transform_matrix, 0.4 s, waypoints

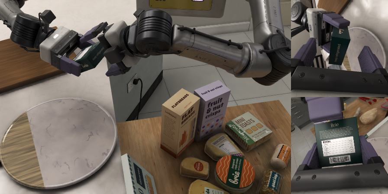R 446 -228 297, 27 93 -25, 95 -29 -6, 76. L 457 -182 324, -28 -79 -55, 12 54 -83, 94. Base. Camera 1065 7 761, -73 -9 -68, -12 99 -1
right matrix: 0.127 0.954 0.271 0.446 0.223 -0.293 0.930 -0.228 0.967 -0.058 -0.250 0.297; gripper: 0.076
left matrix: -0.954 0.115 -0.275 0.457 0.293 0.542 -0.788 -0.182 0.058 -0.833 -0.551 0.324; gripper: 0.094
base: 0.000 0.000 0.000

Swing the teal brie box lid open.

right matrix: 0.127 0.954 0.273 0.446 0.222 -0.296 0.929 -0.229 0.967 -0.057 -0.249 0.297; gripper: 0.074
left matrix: -0.821 -0.503 -0.270 0.462 -0.104 0.597 -0.795 -0.181 0.561 -0.625 -0.543 0.324
base: 0.000 0.000 0.001
